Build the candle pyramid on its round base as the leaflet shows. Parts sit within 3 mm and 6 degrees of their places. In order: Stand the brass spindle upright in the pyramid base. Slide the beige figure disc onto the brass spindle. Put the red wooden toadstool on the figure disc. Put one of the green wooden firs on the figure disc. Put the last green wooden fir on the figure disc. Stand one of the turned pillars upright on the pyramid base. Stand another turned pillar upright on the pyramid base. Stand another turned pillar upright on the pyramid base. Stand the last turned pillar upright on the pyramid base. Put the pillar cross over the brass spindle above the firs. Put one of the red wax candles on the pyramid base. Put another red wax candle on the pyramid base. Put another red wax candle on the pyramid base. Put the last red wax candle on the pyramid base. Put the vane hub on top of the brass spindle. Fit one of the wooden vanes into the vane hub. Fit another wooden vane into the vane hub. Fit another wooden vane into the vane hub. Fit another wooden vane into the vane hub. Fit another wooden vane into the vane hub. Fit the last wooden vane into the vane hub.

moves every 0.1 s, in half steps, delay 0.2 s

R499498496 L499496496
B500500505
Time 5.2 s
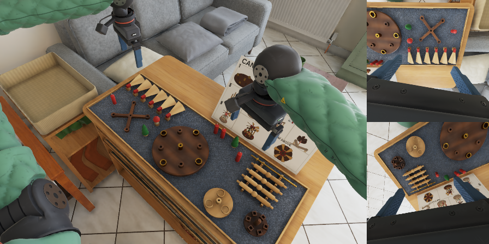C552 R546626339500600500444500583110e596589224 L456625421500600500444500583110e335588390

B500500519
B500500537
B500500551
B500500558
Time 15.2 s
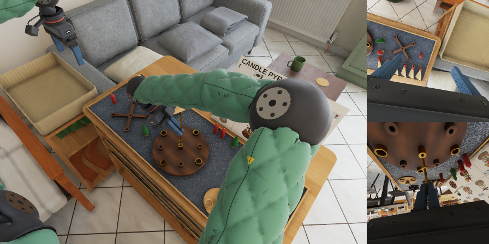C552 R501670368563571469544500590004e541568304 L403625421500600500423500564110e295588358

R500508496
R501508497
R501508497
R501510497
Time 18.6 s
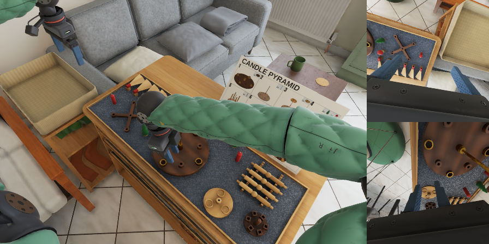C552 R496664337515598490541503591029e584570264 L403625421500600500423500564110e294588358

R552510439515498539500e603590368
R555514449515500539500e591598369
R558518456517500538500
R565524462517498538500
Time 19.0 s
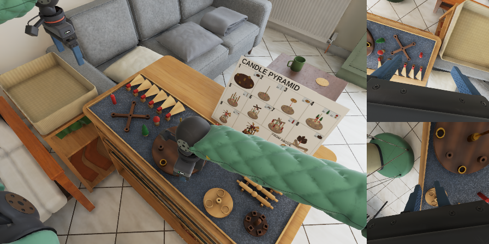C552 R507666324486599503539503592029e606587234 L403625421500600500423500564110e294589358

R570532471520498541500
R571542479520500541500
R568552487520500540500e522614389
R553558493514498531500
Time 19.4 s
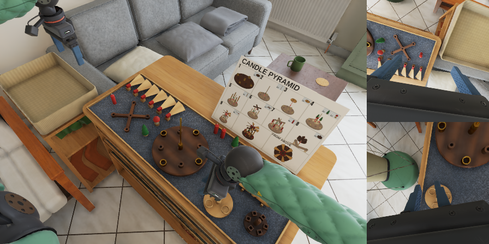C552 R521673317457589516537501593029e619615203 L403625421500600500423500564110e294589358

R535560497509500518500
R515548501505500509500
R506534498
R501516497500500500500
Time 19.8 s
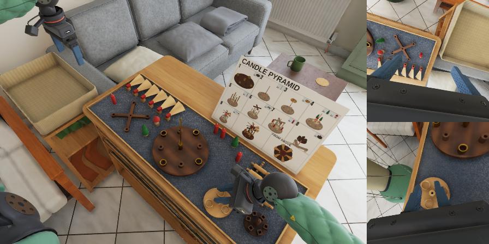C552 R530684316441578523537500593029e620628192 L403625421500600500423500564110e294589358

R501504497
hold
hold
hold
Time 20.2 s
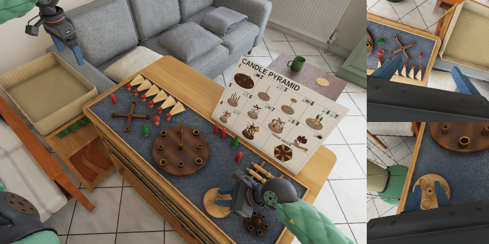C552 R531689316440577524537500593029e620631191 L403625421500600500424500564110e294589359

hold
R499498498
R497498499
hold
R499496498
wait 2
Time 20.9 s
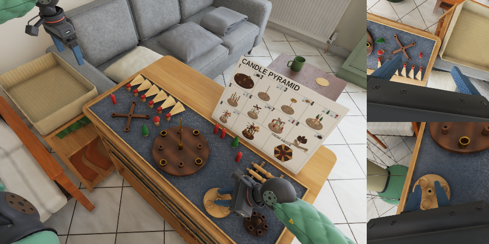C552 R531689316440577523537500593029e620631192 L403625421500600500423500564110e294589358

R501512497
R501524497e501508513
R501528497e501508513
R499524498
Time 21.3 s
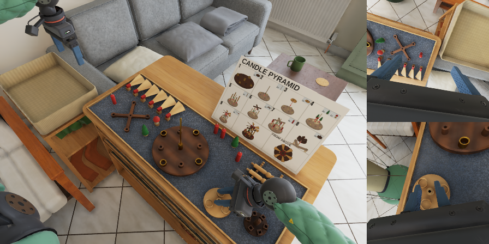C552 R531691316440577523537500593029e621632192 L403625421500600500423500564110e294589359

R499518496
R501506497500500500470
R501500497
hold
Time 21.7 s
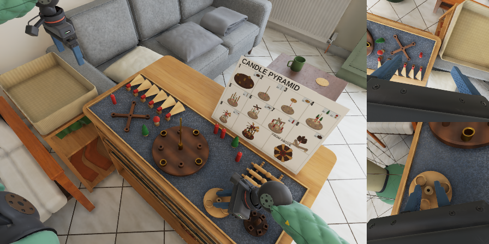C552 R531695316440577523537500593029e621633192 L403625421500600500423500564110e294589359

hold
R499496498
R499486498
R500470500
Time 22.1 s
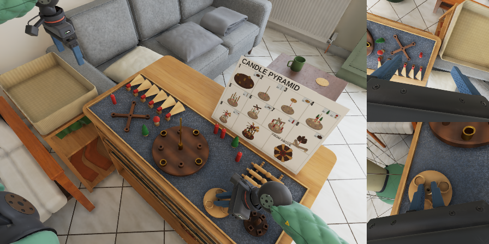C552 R531696316440577523536500593016e621633193 L403625421500600500423500564110e294589359

R498454511500496500500
R494440528500492500500e500474545
R490426551499482498500e500466579
R487416565500474496500e498462600
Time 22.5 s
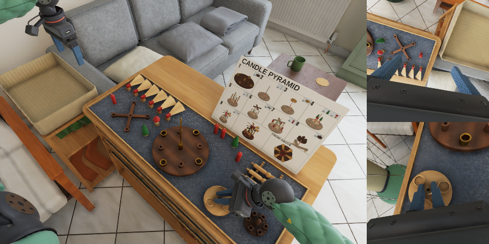C552 R531690317440577523536500593016e621631194 L403625421500600500423500564110e294589358

R485412572501472497500e492466612
R483414573499472498500e487468612
R484416575500470500500e483470616
R483418579500470500500
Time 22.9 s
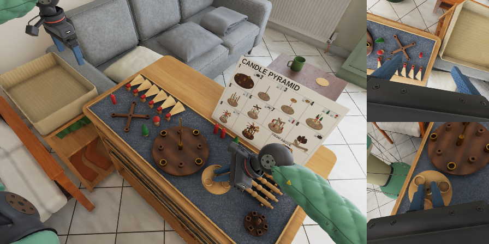C552 R528671333438578510517500599016e619621218 L403625422500600499423500564110e294589358

R484418581500470500500
R484422581501470502500
R483422584501470502500e458478619
R484428581501472502500e452476615
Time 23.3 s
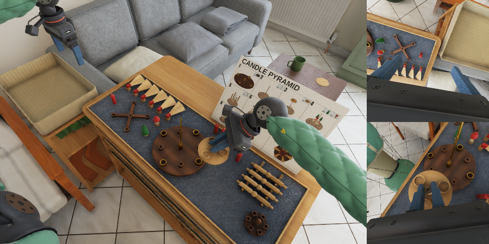C552 R524654351438578496494501600016e613615243 L403625421500600500424500564110e294589358

R485436572501478502500e453482602
R487452561501484504500e458492587
R492474546501490502500
R495490532
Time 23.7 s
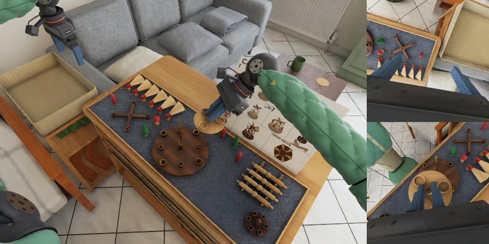C552 R521640367438577484476501597016e606610260 L403625421500600500423500564110e294589358

R497504514
R499512503
R501510497
hold
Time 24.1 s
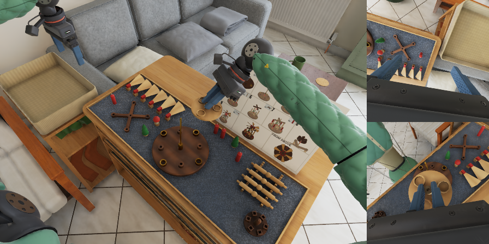C552 R520638375439577482472500596016e601611268 L403625421500600500423500564110e294588358

hold
R499496496
hold
hold
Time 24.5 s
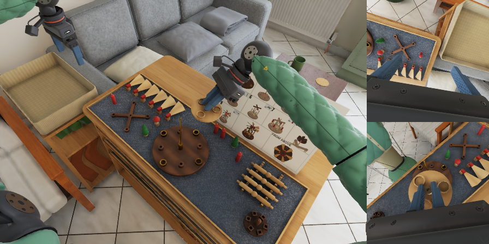C552 R520640375438577482472500596016e602611268 L403625421500600500423500564110e294589358

hold
R502496495
hold
hold
hold
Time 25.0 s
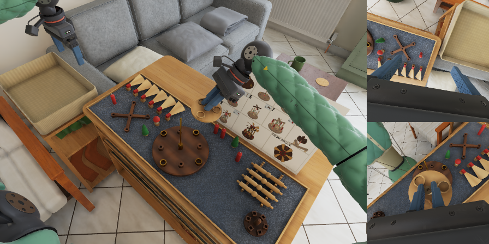C552 R520639374438577482472500596016e602611268 L403625421500600500423500564110e294589358

R489494494
R479490489
R459486484500504500500
R441484480501508502500e492486507
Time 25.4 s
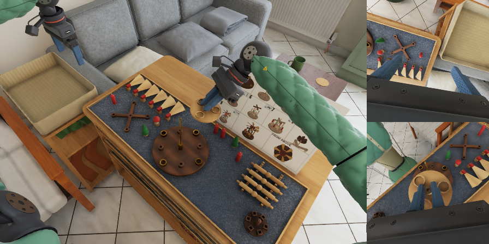C552 R518639374439577482472500596016e602610268 L403625421500600500423500564110e294589358

R431486477501508502500
R429490476500508500500
R445500480500506500500
R462510485501504502500
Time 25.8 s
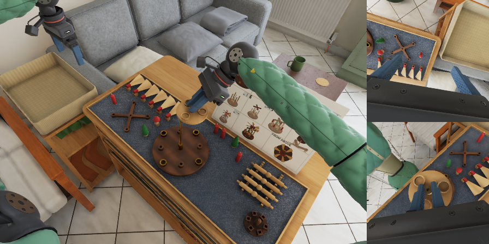C552 R506637370437577485477500597016e601607268 L402625421500600500423500564110e294589358

R480514493
R494514496
R499506496
hold
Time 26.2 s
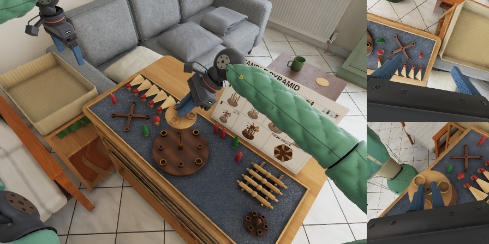C552 R498639368437576487479500598016e600608268 L403625421500600500423500564110e294588358

hold
hold
R501498497
R501500497500502500500
R501502497
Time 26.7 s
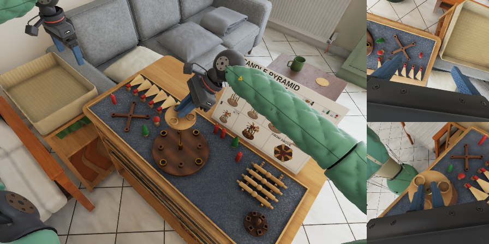C552 R498640368437576487479500598016e601608269 L403625421500600500423500564110e294588358

R501504497
R501506497e497504508
R500508496
R499508496
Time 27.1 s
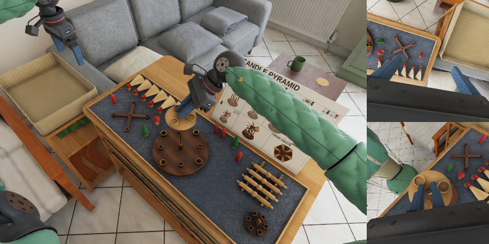C552 R498641368437576487480500598016e601608268 L403625421500600500423500564110e294589358

R499510498
R501510497
R501510497
R501508497
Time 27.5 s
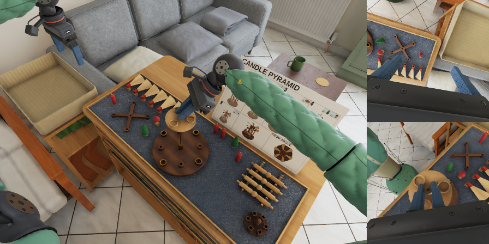C552 R498644368437576487480500598016e601609268 L403625421500600500423500564110e294589358

hold
hold
hold
R499510498
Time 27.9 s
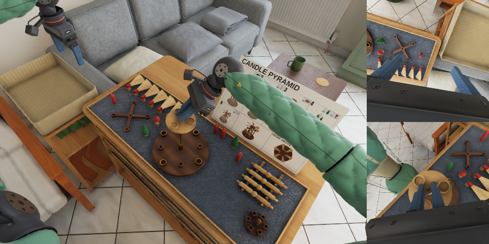C552 R498646368437576487480500598016e601610268 L403625421500600500423500564110e294589358

R499524498
R499542498e500522511
R499552498501500497500
R499554498
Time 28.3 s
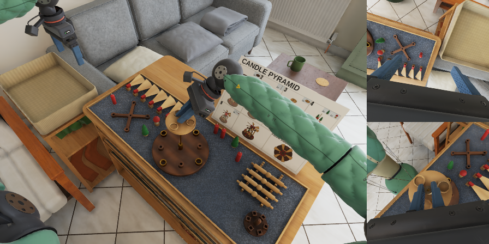C552 R498650368437576487480500598016e602613269 L403625421500600500423500564110e294588358

R501552497
R501554497
R501552497e500530511
R499552496e501528508
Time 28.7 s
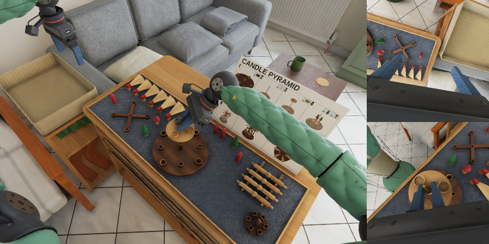C552 R498662368437577487480500598016e602619270 L403625421500600500423500564110e294589358

R499552496e500534511
R501544497e498530511
R501540497e499526509
R501532497e496522512
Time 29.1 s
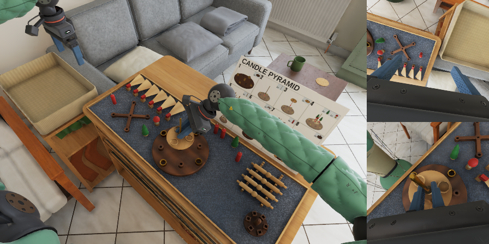C552 R498673368437577487480500598016e603623270 L403625421500600500423500564110e294589358

R499528498e497520510
R499516498
R501508497
R501502497
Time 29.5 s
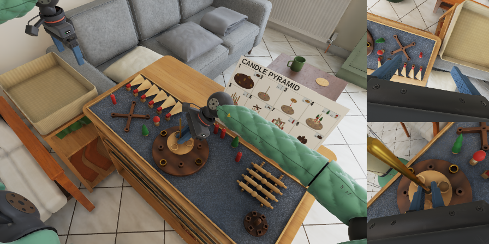C552 R498681368437577487480500598016e603627271 L403625421500600500423500564110e294589358

R501502497
hold
hold
hold
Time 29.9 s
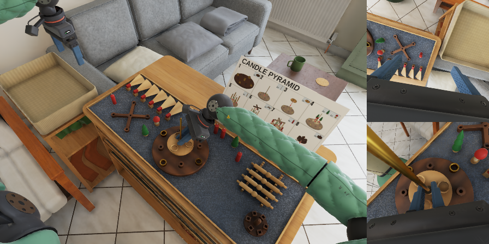C552 R498683368437577487480500598016e603627271 L403625421500600500423500564110e294589358

hold
L499498496
L497498497
L495500498
L495502498499502498500
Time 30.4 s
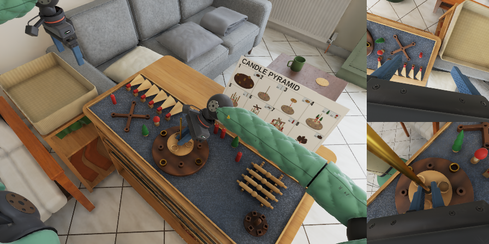C552 R498683368437577487480500598016e603628271 L402625421500600500423500564110e294589358

L493506498
L492508501499502498500e500508506
L491510499499502498500e500508506
L491510499499502496500e498514507
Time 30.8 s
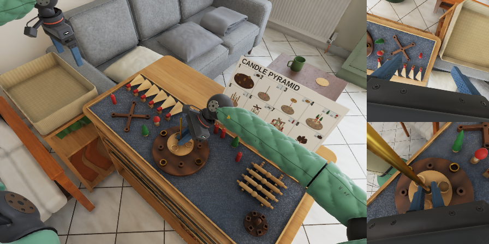C552 R498683368437577487480500598016e603628271 L401627422501600499424502565110e293592358

L489514500497502497500e497522510
L489514500497504497500e495524510
L489518500499504496500
L489518500499504496500
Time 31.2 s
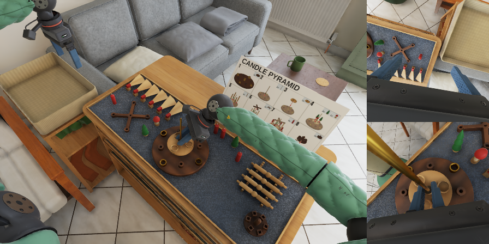C552 R498683368437577487480500598016e603628271 L399631422504600497426505567110e291596358

L489522500497506497500
L491524499497506497500
L494526500499506496500e495542515
L496526500498508494500e496550519
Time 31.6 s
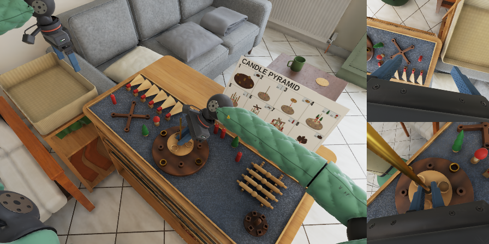C552 R498683368437577487480500598016e603627271 L397635423506600495428508569110e289601358

L497530499496508495500e497554520
L499530498496510495500e502550523
L504530499496510495500e503552525
L508532499498512494500e506556528
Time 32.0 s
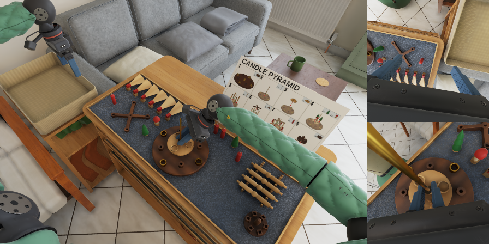C552 R498683368437577487480500598016e603628271 L396643424510599492434513574110e286611360

L512534498498512494500e506560528
L516534496498512494500e510562531
L518532497498514494500e512562532
L524534495498516494500e518564536
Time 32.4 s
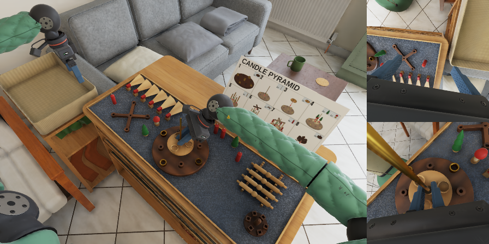C552 R498683368437577487480500598016e603628271 L399651424514598488441517579110e287620363

L528534494498516494500e520558535
L532532494498516494500e525552537
L536530493499518496500e528552540
L539528491499520496500e531552542
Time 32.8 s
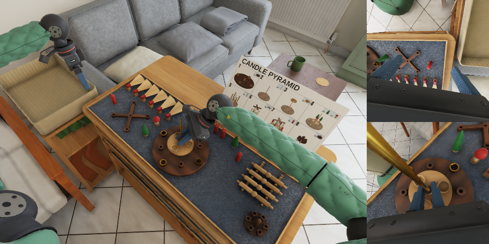C552 R498683368437577487480500598016e603628271 L404658424516598485450521584110e288628367

L544526492500520496500
L548526490500520496500
Re494506507 L549522488500520496500e539540541
L551520487500522496500e539534541
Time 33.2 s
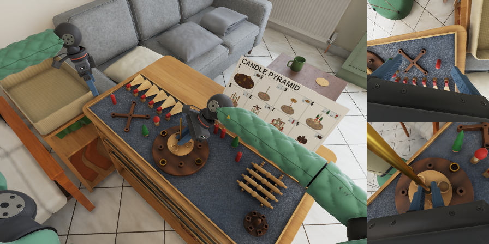C552 R498683368437577487480500598016e603628271 L414666422516597482466523591110e295639376

L556518485503524497500e546530547
L558518484504524499500e550528547
L556512485504524499500e549522543
L557508482504524499500e551516543
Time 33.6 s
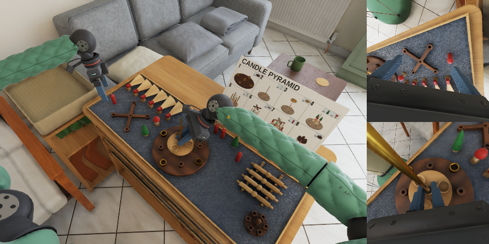C552 R498683368437577487480500598016e603627271 L425670420515597480482522596110e303645384

L556506483504524499500e550508541
L555506481504524500500e552504540
L553502482504522500500e551500538
L554500479506524500500e557496538
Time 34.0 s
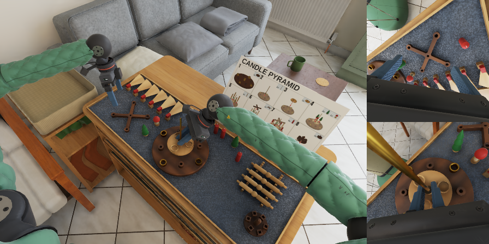C552 R498683368437577487480500598016e603628271 L437673417512597480500520598110e313646392

L550498481507524502500e552492536
L549498481508522503500e552488534
L546496480508522503500e553486533
Re497506508 L546494480508522503500e555482530
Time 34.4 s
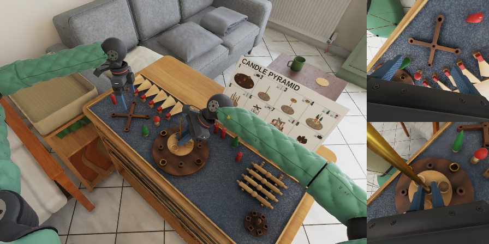C552 R498683368437577487480500598016e603628271 L449673413507598483517515597110e323644399

L544492481508522503500e553478527
L540490482508520503500e548474524
L536490482508520505500e547472523
L534490483508520505500e547470521
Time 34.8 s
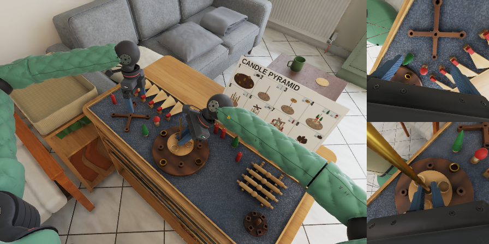C552 R498683368437577487480500598016e603628271 L457673410503599487531511595110e331640403

L530490484508518505500e543470518
L529488487508516505500e545472517
L525490488508516505500e542470514
L524490489508516505500e537468512
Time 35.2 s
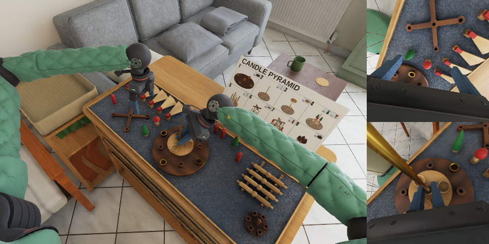C552 R498683368437577487480500598016e603627271 L465671407496600494545507589110e342631407

L521488488508514505500e536466510
L517488489508512505500e533472509
L514488492508512505500e533472507
L514488492508512505500e533474507
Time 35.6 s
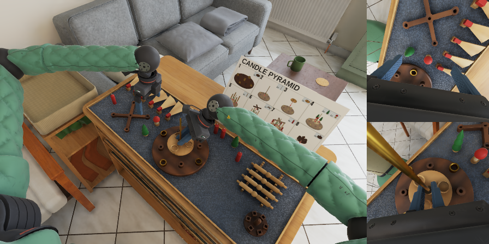C552 R498683368437577487480500598016e603627271 L469670405493600500553504585110e347625409

L512488493507510506500e530474506
L510490494507508506500e527474504
L509490495506508504500e525478503
L509490495506508504500e520478503
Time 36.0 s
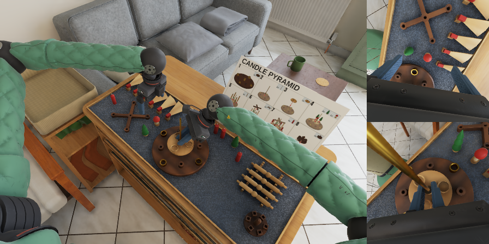C552 R498683368437577487480500598016e603627271 L472668404488599507560502580110e353617410

L507490495506506504500e522480502
L505492496503504503500e522488502
L503492497503504503500e516490502
L503494497503504503500e514492503
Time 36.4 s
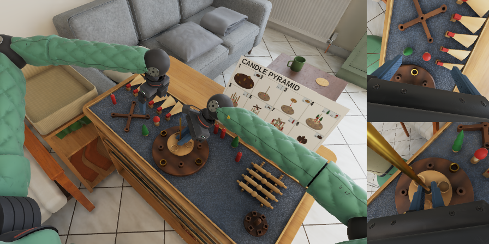C552 R498683368437577487480500598016e603627271 L473667403486598511564501577110e356613409

L503494497503504501500e513490501
L503494497503502501500e510496503
L501494497
hold
